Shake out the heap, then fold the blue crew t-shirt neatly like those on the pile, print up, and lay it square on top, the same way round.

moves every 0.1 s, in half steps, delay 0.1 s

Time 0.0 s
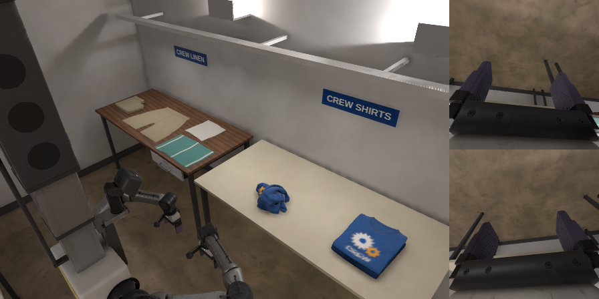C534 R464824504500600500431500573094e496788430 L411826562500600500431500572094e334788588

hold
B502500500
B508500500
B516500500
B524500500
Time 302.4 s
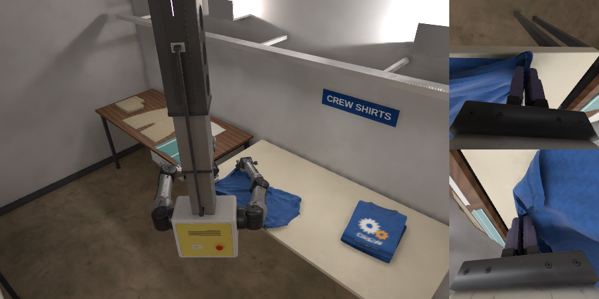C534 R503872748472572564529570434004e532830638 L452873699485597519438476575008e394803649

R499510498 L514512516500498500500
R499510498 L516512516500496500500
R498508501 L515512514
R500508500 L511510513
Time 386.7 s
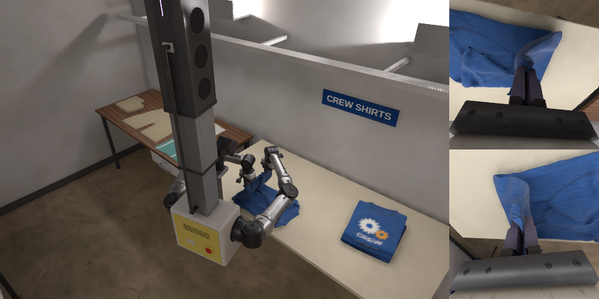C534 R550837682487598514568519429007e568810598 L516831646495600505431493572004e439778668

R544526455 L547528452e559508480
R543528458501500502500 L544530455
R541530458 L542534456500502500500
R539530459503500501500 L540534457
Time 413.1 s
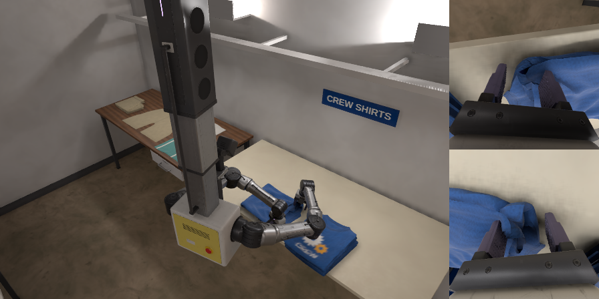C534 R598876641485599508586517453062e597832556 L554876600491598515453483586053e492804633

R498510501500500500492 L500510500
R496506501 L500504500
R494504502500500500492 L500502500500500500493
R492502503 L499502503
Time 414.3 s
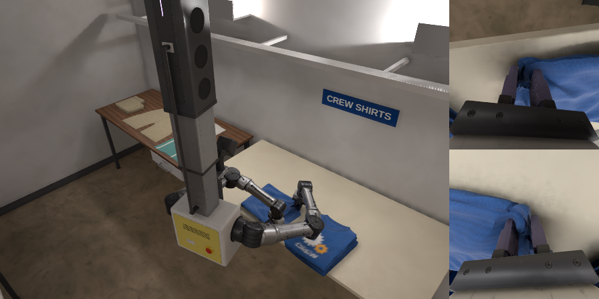C534 R595878643484598509586518453023e596833557 L552878603492598516453482586021e490806635

R486508507500498500492 L491504511498500501491
R487508505498498501493 L492504507498500501493
R492508501498500501495 L494504502500500500495
L496506499
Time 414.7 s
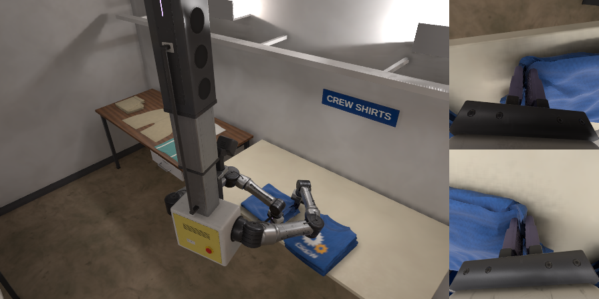C534 R593877644485598508587517453009e596832559 L552878605492599515453483587009e489805637

hold
hold
hold
hold
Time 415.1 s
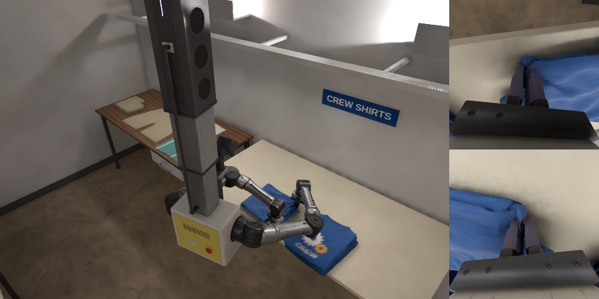C534 R593877644485598508586517453008e596832559 L552878605492598515453483586008e489805637

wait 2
R495504498500500500500 L496500499
R495498498 L496494501
R496488499501502502500 L494486502501500502500
R494480502501504502500 L494480502501498502500
R497472503e501494502 L497474503e498476501
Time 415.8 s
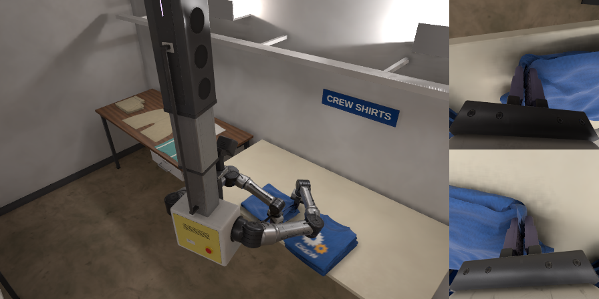C534 R592876644484598509586518452007e596832558 L551876605492598516453482586007e489804637

R498468505501502502500e501490504 L498468505503498501500
R496466508501504502500e502486506 L496464506503498501500
R494464508500506500500e502484506 L495464504
R492460507500506500500e502484506 L494462506500496500500
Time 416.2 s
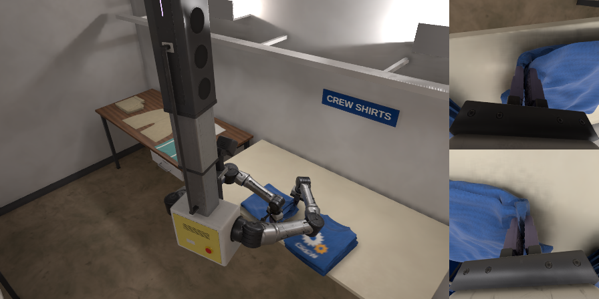C534 R592871645483598509585519451007e596830559 L550871606491598517452481586007e488799638

R491458510502504499500e503480508 L491460510500494500500
R491456511500506500500 L489456512500494500500
R489454512500506500500 L489454510500496500500
R488450515500506500500 L486450513501496502500
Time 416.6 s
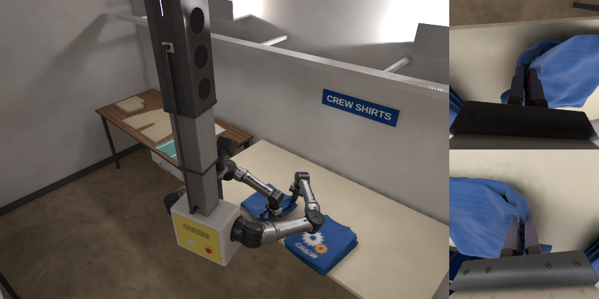C534 R590863647484598511583519448007e597826561 L549862607490598516449481584007e486793641

R486450515500506500500 L486450513499494503500
R487448517500506500500 L486450515500494500500
R486452515500504500500 L486454515500496500500
R489460512500504500500 L487460511
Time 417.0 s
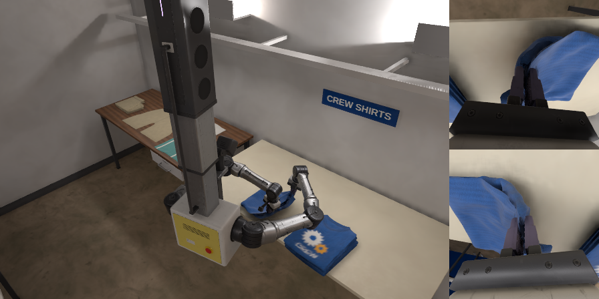C534 R587851650485598511580519443007e596822565 L546851610489598516446481582007e482788644

R492472509500504500500 L490470508500498500500
R496484506 L495484504
hold
hold
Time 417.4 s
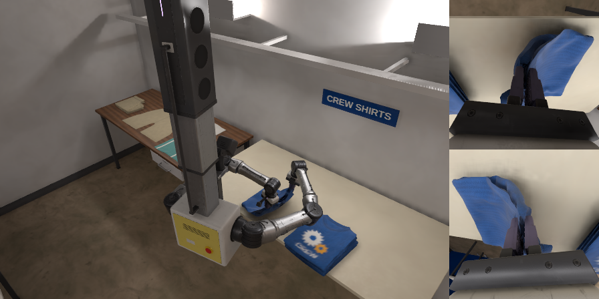C534 R585844652485598512579519442007e595819567 L543844612490598516445481581007e479784646

hold
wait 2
R496490506 L496490506498498501500
R489478512500502500500 L491478510
R483464519501504497500 L486464513
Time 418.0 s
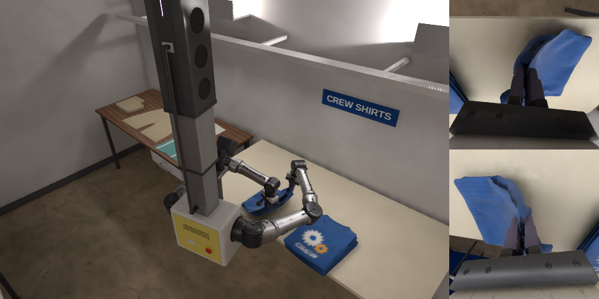C534 R585843653485598512579519441007e595818568 L543843613489598515444482581007e479784646

R481458519 L484458514500498500500e480470509
R481454519499504498500 L482454517498496501500e478468510
R481452517 L482452517
R482450517499504498500 L480452515498498501500
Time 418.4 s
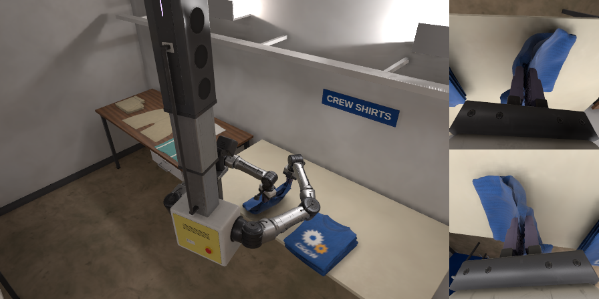C534 R581834656487598512577518439007e593814572 L539834616489598514443482580007e474778648

R486450513501506497500 L480452515498498501500
R486452509499506498500 L480452515
R489452506500508500500 L479452513498500501500
R488452502500510500500e498460507 L479452512498502501500
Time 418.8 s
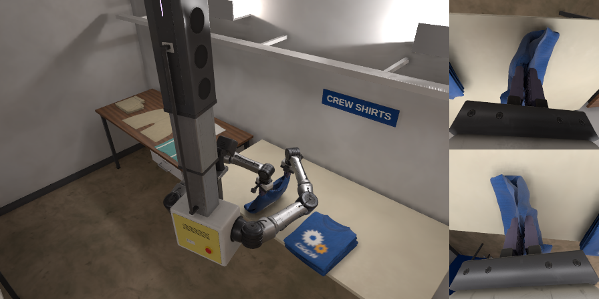C534 R578824659488599512575517436007e590808577 L535824619489599513442483580007e469773651

R487452500499512498500e501450502 L478452510500504500500e487484505
R489454498497510499500e500448500 L478454510499504498500e473472507
R488458496498508501500e499456498 L479460507499504498500
R490464495500508500500e500464500 L481466507500504500500
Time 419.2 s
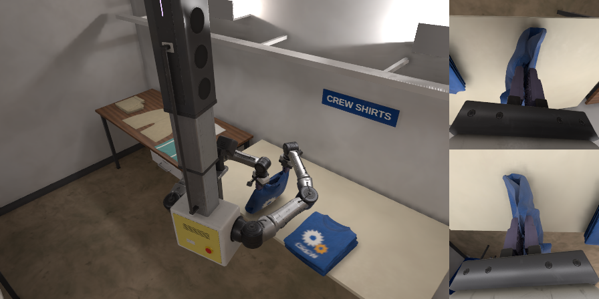C534 R575814659490599512571516431007e590799578 L531814621490599512444484582007e464769653

R494476496500506500500 L488476502
R499488496 L494484500
hold
hold
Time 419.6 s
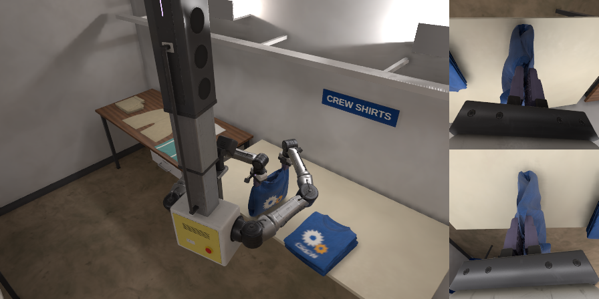C534 R574810658490599513568516429007e590795577 L528810622490599513446484582007e460765653

hold
hold
hold
R500496500 L500496500
R500484500e498482501 L500484500e498486501
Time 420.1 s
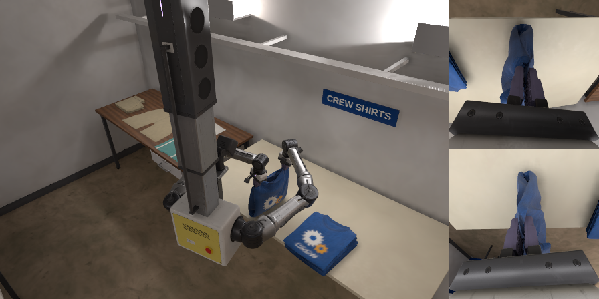C534 R574810658490599513568516429007e590795577 L528810622490599513445484582007e460765653

R500466500e499464503 L500468500e498468501
R501450502e499452503 L501452502e498456501
R501444502e497450503 L501446502e497452499
R500454500e499456503 L501454502e498456501
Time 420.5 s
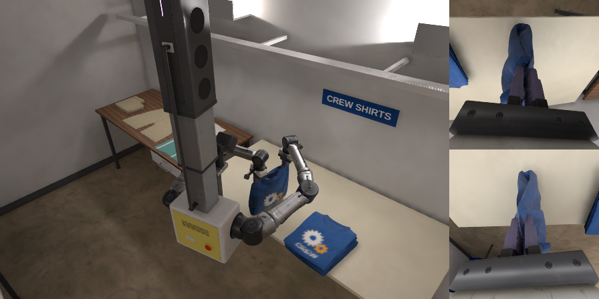C534 R574804658490599513568516429007e590789577 L528804622490599513445484582007e460759653

R500456500e499456503 L500456500e500456500
R500462500e500458500 L500460500e501458502
R500470500e502464499 L500470500e501464502
hold
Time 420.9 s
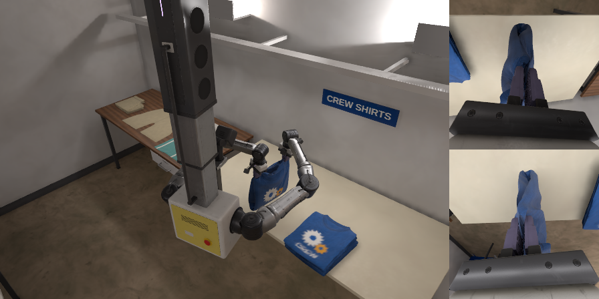C534 R574794658490599513568516429007e590779577 L528794622490599512445484582007e460750653

hold
hold
hold
hold
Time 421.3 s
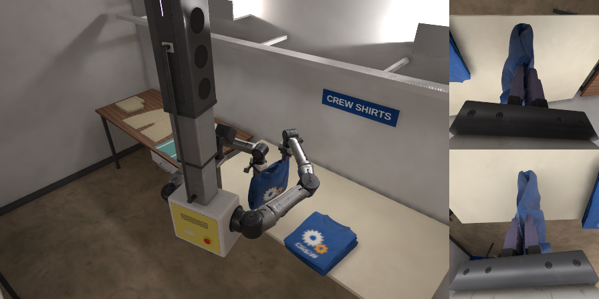C534 R574793658490599513568516429007e590777577 L528793622490599512446484582007e460748653

hold
hold
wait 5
B500500499
B500500493
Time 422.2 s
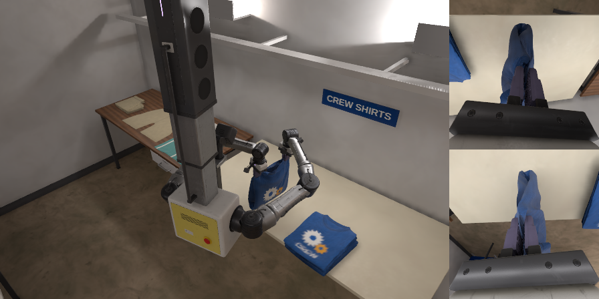C534 R574792658490599513568516429007e590777577 L528792622490599513445484582007e460748653

B500500480
B500500465
B500500451
B500500440
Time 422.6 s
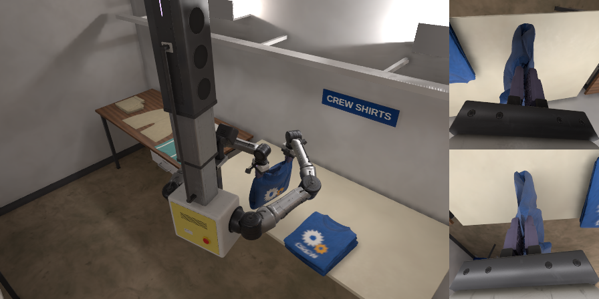C534 R580792652491599513564516425007e592777570 L532792618491599513450484585007e466748653

B500500432
B500500426
B500500424
B500500425
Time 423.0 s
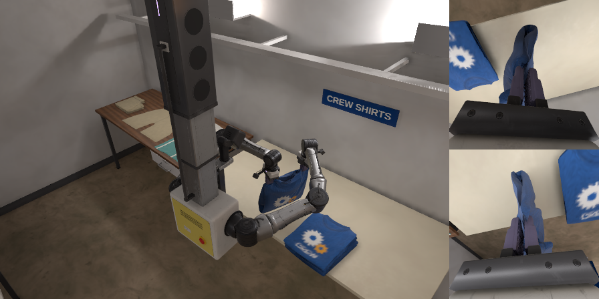C534 R599792627493599515549516414007e595777544 L545792603493599515467484593007e487748650

B500500428
B500500434
B500500444
B500500456
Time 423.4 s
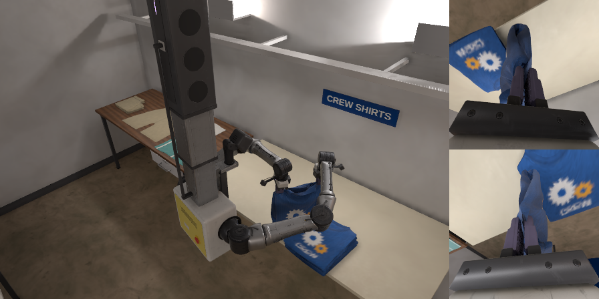C534 R613792595497599516530516406007e592777516 L556792583496599516487484598007e509748641

B500500469
B500500484
hold
hold
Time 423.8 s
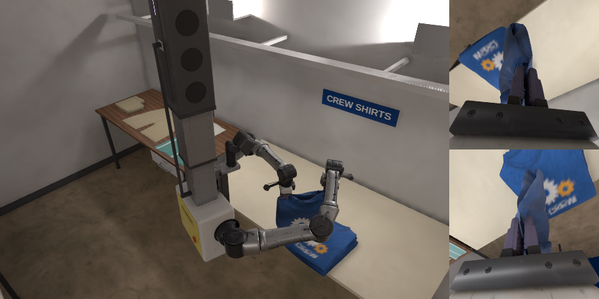C534 R618792580498599516521516403006e589777503 L560792574498599516497484599007e519748636

hold
hold
hold
hold
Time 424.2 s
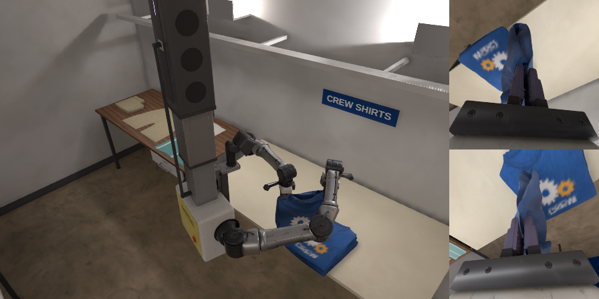C534 R618792581498599516521516403006e589777503 L560792574498599516497484599007e518748636

hold
R500500500
hold
hold
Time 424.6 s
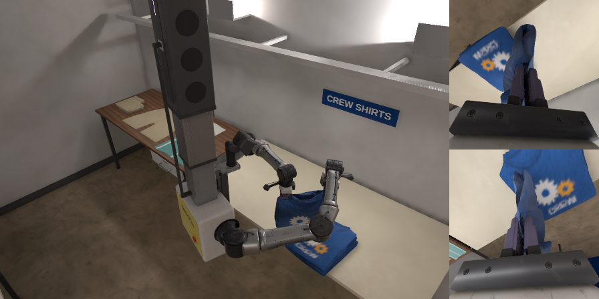C534 R618792580498599516521516403006e589777503 L560792574498599516497484599007e518748636

hold
hold
R501498485500506500500 L499498496500506500500
R502496468500512500500 L499498492500512500500
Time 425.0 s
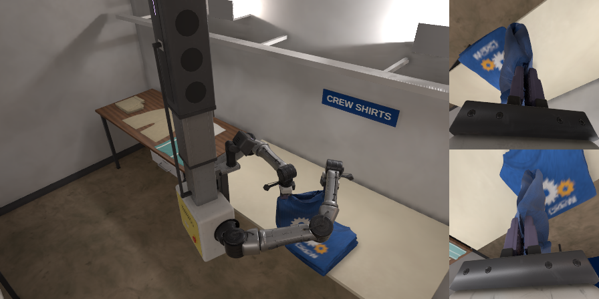C534 R618792580498599516521516403006e589777503 L560792574498599516497484599007e518748636

R505496452500518500500e502496451 L500498487500516500500
R504496444500522500500e500486439 L499496485500520500500
R502496438500524500500e497486436 L499496485500522500500
R499498437500526500500e496496438 L499498485500524500500
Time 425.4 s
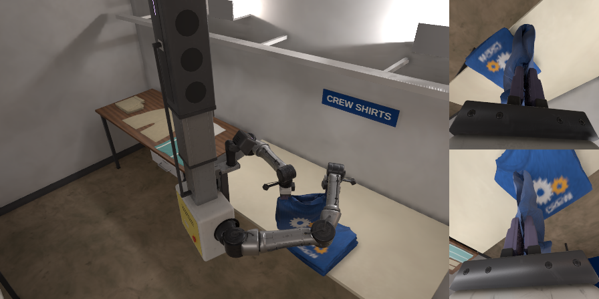C534 R618792572500599516509516402006e589776494 L560792572500599516508484598007e519747635

R497498436498526501500 L499496485500524500500
R497494437500526500500 L502494487500524500500
R496500440501526502500 L504500488500524500500
R492498441501526502500 L502500489500524500500
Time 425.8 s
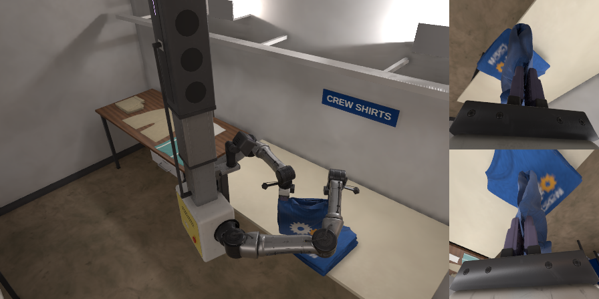C534 R618791558503599516491516402006e588776481 L560791569503599516524484596007e520749633

R490498440498526501500 L503498490500524500500
R488498441498526501500 L505500490500524500500
R487500443498526501500 L508500491500526500500
R486500446500528500500 L508500491498526501500
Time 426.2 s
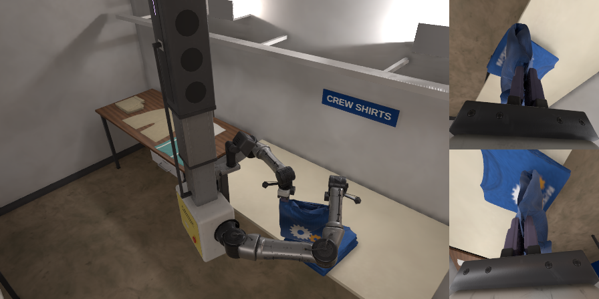C534 R616791546506599515472516405006e585777469 L561791566506599515541484590007e521750632

R483500445500530500500 L508500493498526501500
R481502445499528503500 L510502492500526500500
R479504446499528503500 L510504492500528500500e503502497
R480504448498528501500 L511504494498528501500
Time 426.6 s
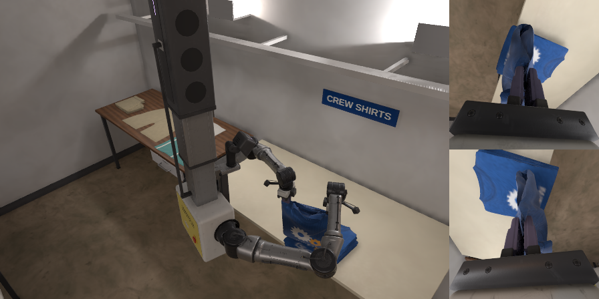C534 R612791534508599513453515413006e582778458 L562791565508599513557485581007e522752632

R479502450498528501500 L509504497498524501500
R479504457499526503500 L509504497500522500500
R481504464501520502500 L507502496500518500500
R485502475500514500500 L506502498500514500500
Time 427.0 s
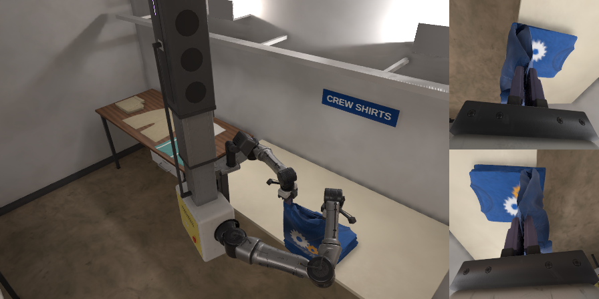C534 R608792524510599510437514424006e577779449 L564792564510599510571486569007e523753631

R491500486 L504500499500508500500
hold
hold
hold
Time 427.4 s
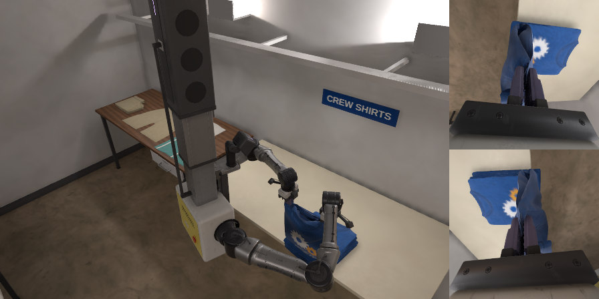C534 R606793520510599510432514428006e575779445 L565793563510599509575486564007e523754631

R500500500500502500500
hold
hold
hold
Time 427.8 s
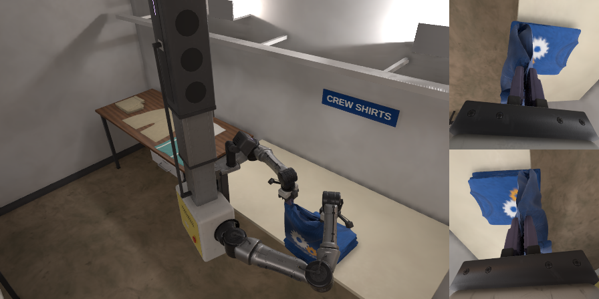C534 R606793520510599510432514428006e575779445 L565793563510599510575486564007e523754631

hold
R496500493 L494502494
R487502487 L485502488
R481504483 L481504483
R481506483e487498481 L481506483
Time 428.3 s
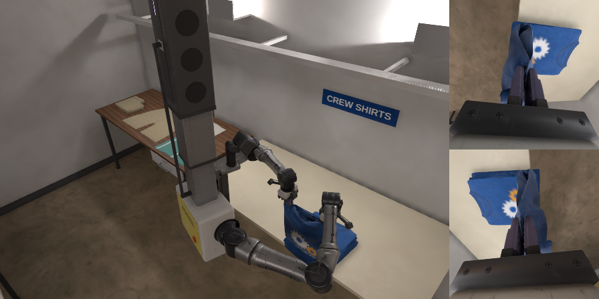C534 R604793519510599510432514428006e574779444 L564793562510599510575486564007e523754631

R487508487498500501500e488494483 L487508487501500502500
R494510494e492496490 L494512494499500503500
R499516498499500503500e500508500 L497518499
R503520501499500503500e503510503 L501518502499500503500
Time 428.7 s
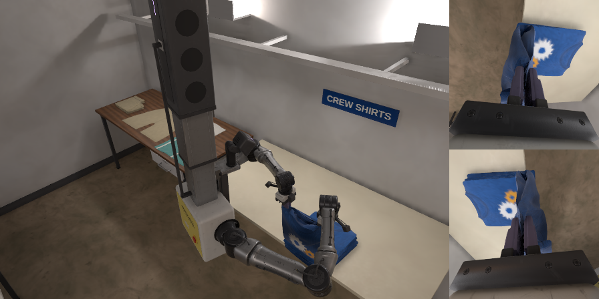C534 R602795517510599509432513428006e572779441 L561795559510599509575487564007e524755630

R503526503497500503500e503508503 L503524503497500503500
R503526503497500503500e500502500 L506526504
R506524504497500503500e504506507 L506526506497500503500
R509520508497500503500e508508512 L507522508496500506500
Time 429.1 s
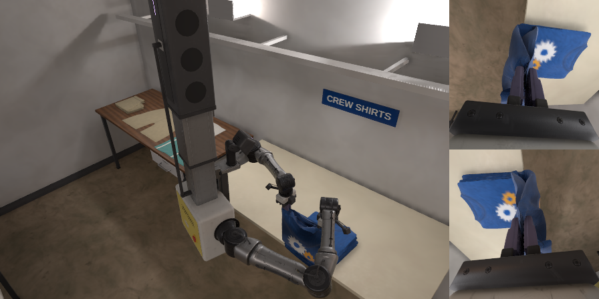C534 R602800517508599507432511428006e572781441 L562800560508599508575489565007e525757631

R513520513495500504500 L513520513496500506500
R519520517496500506500 L519520517495500504500
R522520520496500506500 L522520520495500504500
R522520522495502504500 L522520522496500506500
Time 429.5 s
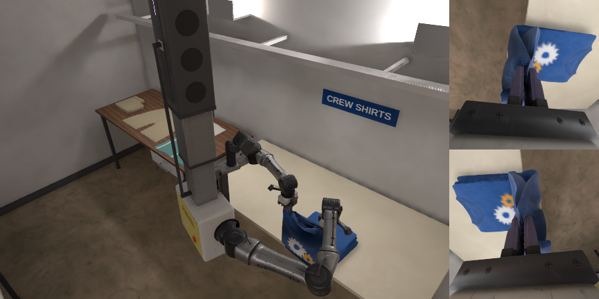C534 R605804519505600504432506427006e575782445 L564804562505600504576494565007e525762633

R525520523493502504500 L523520524496502506500
R525520523496500506500 L523520524496502506500
R522522522496500506500 L524520521495500504500
R522524522495500504500 L524524521495500504500
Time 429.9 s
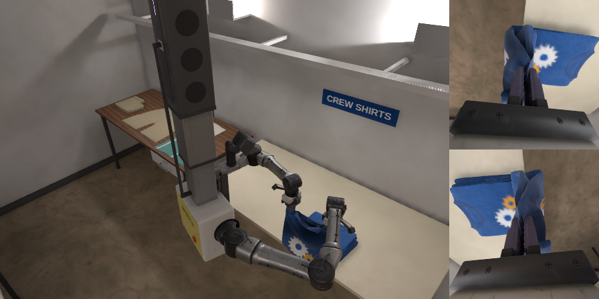C534 R609808523501600501431501428006e579784451 L568808567501600501576498565007e525766636

R522524522 L522524522495500504500
R524522521497500503500 L522522522497500503500
R524522521495500504500 L524524521497500503500
R524524521495500504500 L525524523497500503500
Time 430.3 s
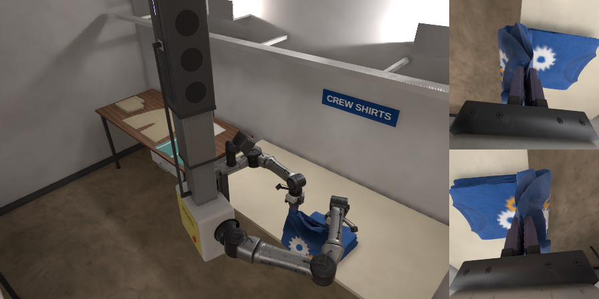C534 R614813529498600498431497428006e582785458 L574813572498600498576503565007e525771637

R525524523497500503500 L525524523496500506500e499516504
R524524526497500503500 L523524524e501512502
R523524524497500503500 L524522521497500503500e501516502
R522522520497500503500 L522522522497500503500e501516502
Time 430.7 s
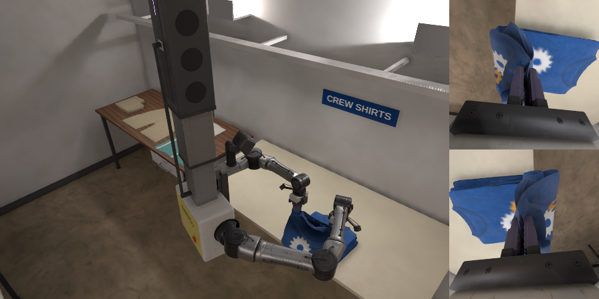C534 R620818534495600495431493428006e584787465 L579819576494600495576507565007e526775638

R519518517 L519518517497500503500
R515512512498500501500 L513514513
R506506506498500501500 L506506506
hold
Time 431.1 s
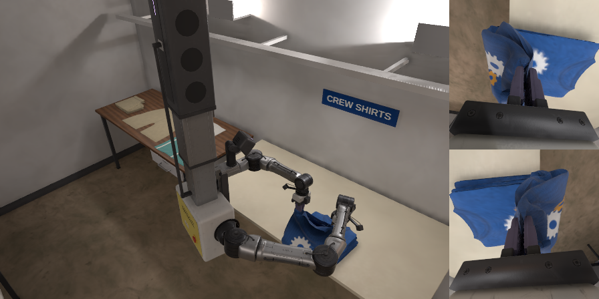C534 R623822537493600493432490428006e586788471 L583822580492599493576510564007e526778638

hold
hold
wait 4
R506502504 L506502504
R512504511 L512504511498500501500
